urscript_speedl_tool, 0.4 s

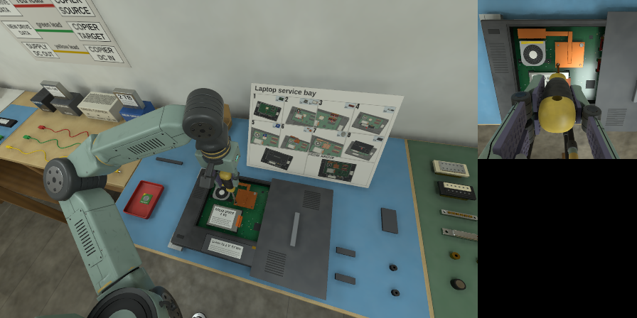R -91 507 270, 0 100 1, 96 0 -28, 31. Base. Camera 1562, -10 83 55, 99 12 0

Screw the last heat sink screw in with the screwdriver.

speedl(in_tool([0.000, 0.000, -0.018, 0.00, -0.01, -0.29]), a=5)
rq_move(254)
set_base([0.000, 0.000, 0.000])
